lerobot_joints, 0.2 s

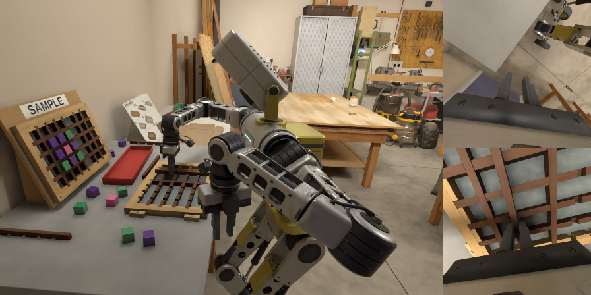R joints 90 61 -92 121 90 -86 -107, 375 -222 34, 1 5 -100, 23 97 6, 11. L joints 145 94 -120 139 -72 109 -29, 249 330 131, 0 -1 -100, -98 -22 0, 23. Torso joints 356. Base. Camera 350 851 536, -16 -92 -35, -99 16 3
{"right_j1.pos": 90.0, "right_j2.pos": 61.1, "right_j3.pos": -91.6, "right_j4.pos": 121.2, "right_j5.pos": 90.1, "right_j6.pos": -85.6, "right_j7.pos": -106.7, "right_grip.pos": 10, "left_j1.pos": 145.0, "left_j2.pos": 94.0, "left_j3.pos": -119.7, "left_j4.pos": 138.6, "left_j5.pos": -72.4, "left_j6.pos": 108.8, "left_j7.pos": -28.7, "left_grip.pos": 21, "t1.pos": 355.6, "forward.pos": 0.0, "left.pos": 0.0, "turn_left.pos": 0.0}

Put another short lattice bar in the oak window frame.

{"right_j1.pos": 89.9, "right_j2.pos": 59.2, "right_j3.pos": -92.5, "right_j4.pos": 120.6, "right_j5.pos": 88.6, "right_j6.pos": -87.3, "right_j7.pos": -104.9, "right_grip.pos": 0, "left_j1.pos": 144.9, "left_j2.pos": 93.8, "left_j3.pos": -119.7, "left_j4.pos": 138.5, "left_j5.pos": -72.3, "left_j6.pos": 108.7, "left_j7.pos": -28.6, "left_grip.pos": 21, "t1.pos": 355.5, "forward.pos": 0.0, "left.pos": -0.1, "turn_left.pos": 0.0}
